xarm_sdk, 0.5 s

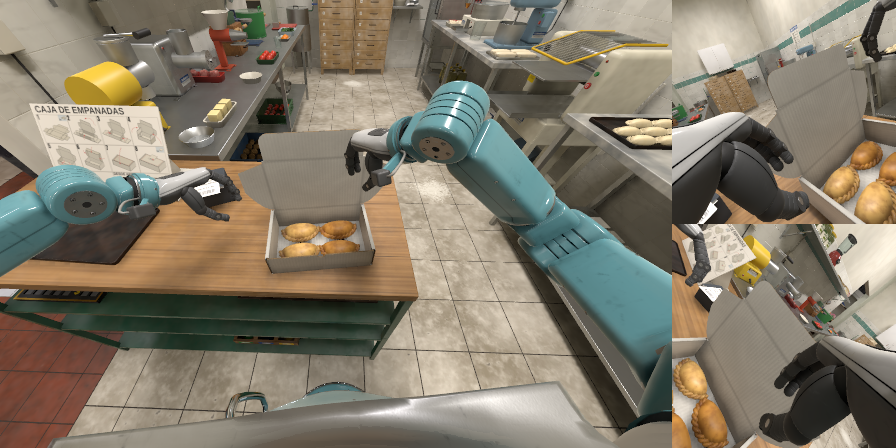R 495 -91 263, 21 7 -98, 88 42 22, 33, tips 16 22 124, 21 70 125, 4 71 125. L 495 198 204, 8 -47 -88, -91 33 -26, 37, tips 15 -20 124, 21 -71 125, 4 -73 125. Base. Camera 121 -7 557, 65 -6 -76, -9 -100 0
right.set_servo_cartesian([495.5, -90.8, 263.4, 167.4, 1.5, 115.4])
right.set_gripper_position(296)
right.move_thumb(15.6, 22.1, 124.1)
right.move_index(21.1, 69.8, 125.4)
right.move_middle(4.0, 71.2, 125.2)
left.set_servo_cartesian([495.1, 198.1, 203.9, -163.6, -23.5, -116.6])
left.set_gripper_position(327)
left.move_thumb(15.1, -20.3, 124.3)
left.move_index(21.4, -71.3, 125.4)
left.move_middle(4.0, -73.0, 125.0)
base.move(0.0, 0.0, 0.0)

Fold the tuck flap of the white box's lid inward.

right.set_servo_cartesian([581.7, -42.8, 327.1, 162.2, 0.4, 95.2])
right.set_gripper_position(297)
right.move_thumb(15.5, 22.6, 124.8)
right.move_index(21.1, 71.7, 125.3)
right.move_middle(3.9, 70.8, 125.3)
left.set_servo_cartesian([581.2, 224.0, 225.0, -163.5, -41.1, -95.7])
left.set_gripper_position(301)
left.move_thumb(15.1, -22.4, 123.8)
left.move_index(21.4, -71.2, 124.9)
left.move_middle(4.4, -71.1, 125.0)
base.move(0.1, 0.1, 0.0)
